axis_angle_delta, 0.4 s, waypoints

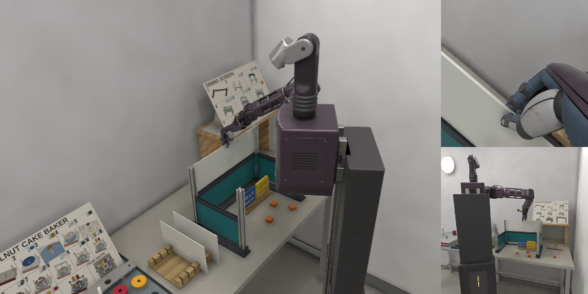R 376 -504 323, 12 15 -98, 93 -36 6, 0, tips 13 34 104, 18 44 105, 5 44 105, -11 41 102, -23 41 91. Base. Camera 73 937 1157, 19 -85 -50, -98 -18 -7

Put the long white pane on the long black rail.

position: 0.1 0.0 -0.4; thumb: -0.1 2.6 -1.4; index: -0.2 -2.0 -1.1; middle: 0.0 -0.5 -0.2; ring: 0.1 -0.3 -0.1; little: 0.0 0.0 0.0
base: 0.0 0.0 0.0
